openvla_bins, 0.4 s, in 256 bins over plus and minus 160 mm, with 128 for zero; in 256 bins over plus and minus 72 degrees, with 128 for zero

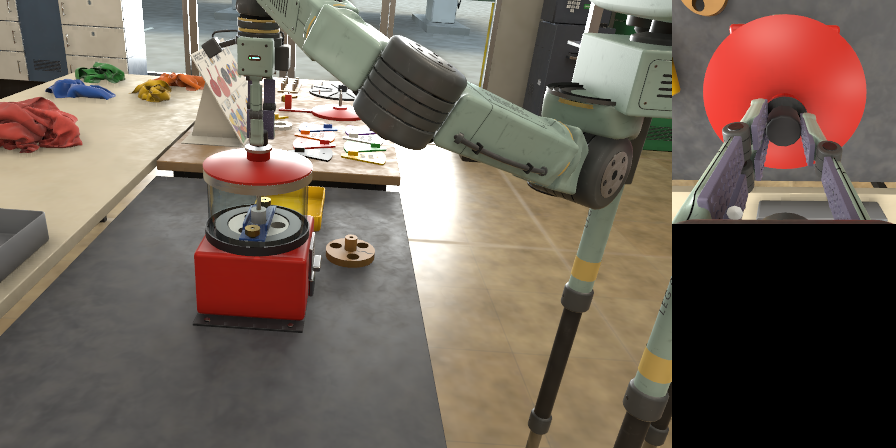R -125 -151 900, -6 90 42, -3 42 -91, 28. Base. Camera 554, 6 -91 -42

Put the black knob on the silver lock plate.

128 128 128 126 162 144 81 128 128 128
